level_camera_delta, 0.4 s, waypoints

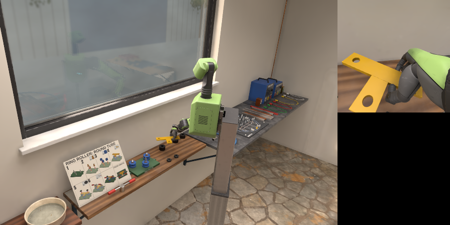R 71 1098 1973, -29 95 -8, -22 2 97, 21, tips 16 22 107, 17 70 108, 7 46 63, -10 43 56. Base. Camera 1243, 2 40 92, 100 -5 0

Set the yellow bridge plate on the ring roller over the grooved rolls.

R498498496500500501485t502518493i503482491m500499501r500500500 B501500604
